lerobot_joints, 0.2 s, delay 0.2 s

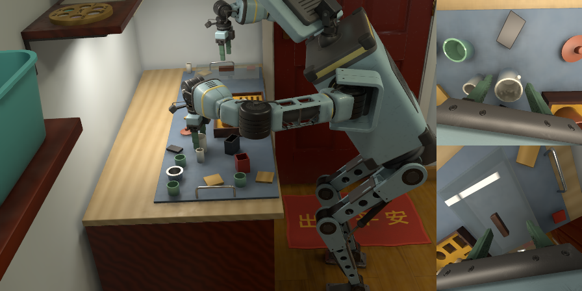R joints 140 50 -94 77 -82 101 38, 585 -376 155, 0 -1 -100, -18 -98 1, 72. L joints 128 38 -92 85 94 -91 42, 591 227 55, 0 0 -100, -10 -100 0, 71. Torso joints 320. Base. Camera 204 1681 931, 18 -84 -52, -98 -17 -7
{"right_j1.pos": 139.9, "right_j2.pos": 50.0, "right_j3.pos": -94.3, "right_j4.pos": 77.1, "right_j5.pos": -81.5, "right_j6.pos": 101.3, "right_j7.pos": 37.8, "right_grip.pos": 65, "left_j1.pos": 127.6, "left_j2.pos": 37.6, "left_j3.pos": -92.1, "left_j4.pos": 84.6, "left_j5.pos": 93.8, "left_j6.pos": -91.1, "left_j7.pos": 41.5, "left_grip.pos": 64, "t1.pos": 319.9, "forward.pos": 0.0, "left.pos": 0.0, "turn_left.pos": 0.0}

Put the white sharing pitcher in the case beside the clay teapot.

{"right_j1.pos": 139.9, "right_j2.pos": 50.0, "right_j3.pos": -94.3, "right_j4.pos": 77.1, "right_j5.pos": -81.5, "right_j6.pos": 101.3, "right_j7.pos": 37.8, "right_grip.pos": 65, "left_j1.pos": 127.6, "left_j2.pos": 37.6, "left_j3.pos": -92.1, "left_j4.pos": 84.6, "left_j5.pos": 93.8, "left_j6.pos": -91.1, "left_j7.pos": 41.5, "left_grip.pos": 21, "t1.pos": 319.9, "forward.pos": 0.0, "left.pos": 0.0, "turn_left.pos": 0.0}
